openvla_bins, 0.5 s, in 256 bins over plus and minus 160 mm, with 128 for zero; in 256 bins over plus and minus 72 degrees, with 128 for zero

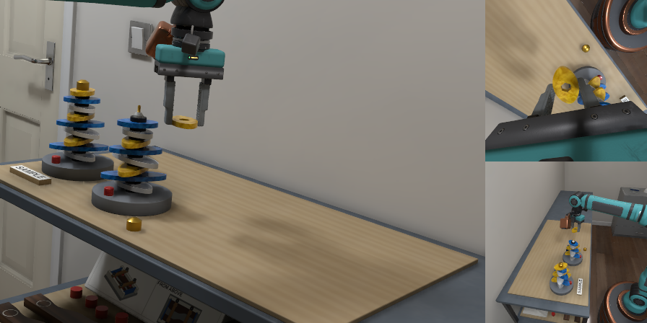R -100 -75 1205, -11 97 23, -95 -4 -30, 45. Base. Camera 417, 11 -97 -23

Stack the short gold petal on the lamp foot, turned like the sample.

81 82 166 125 152 134 78 128 128 128
